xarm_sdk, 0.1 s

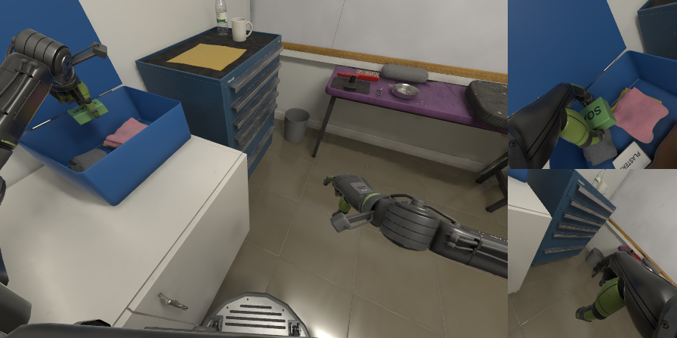R 402 -198 61, 27 8 -96, 95 16 28, 54, tips 15 -1 125, 15 94 125, 7 43 74, -10 41 66, -21 39 60. L 599 530 200, 9 6 -99, -60 -79 -11, 47, tips 16 -17 124, 24 -79 125, 6 -79 125, -10 -43 56, -22 -42 50. Base. Head 3 49. Camera 100 5 518, 66 3 -75, 5 -100 0
right.set_servo_cartesian([401.6, -197.5, 61.0, 163.5, -1.7, 100.2])
right.set_gripper_position(481)
right.move_thumb(15.1, -0.5, 124.5)
right.move_index(14.8, 94.1, 125.5)
right.move_middle(6.6, 43.4, 74.4)
right.move_ring(-9.8, 40.7, 66.2)
right.move_little(-21.2, 39.1, 59.5)
left.set_servo_cartesian([599.3, 530.5, 199.8, -173.8, -2.0, -37.6])
left.set_gripper_position(416)
left.move_thumb(15.5, -16.9, 124.4)
left.move_index(24.1, -78.8, 125.1)
left.move_middle(6.2, -79.0, 124.8)
left.move_ring(-10.1, -43.4, 55.7)
left.move_little(-22.1, -41.8, 50.5)
base.move(0.0, 0.0, 0.0)
head.move(2.8, 48.7)

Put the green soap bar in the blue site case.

right.set_servo_cartesian([401.2, -197.3, 61.4, 163.4, -1.7, 100.3])
right.set_gripper_position(482)
right.move_index(14.8, 93.4, 125.4)
right.move_ring(-9.9, 40.7, 66.3)
right.move_little(-20.4, 39.0, 59.4)
left.set_servo_cartesian([638.9, 522.1, 185.4, -173.2, -2.7, -33.1])
left.set_gripper_position(284)
left.move_thumb(17.2, -37.0, 120.4)
left.move_index(23.2, -68.0, 123.5)
left.move_middle(5.7, -70.1, 122.8)
left.move_ring(-10.2, -43.6, 55.6)
left.move_little(-21.6, -41.4, 50.7)
head.move(2.7, 48.7)
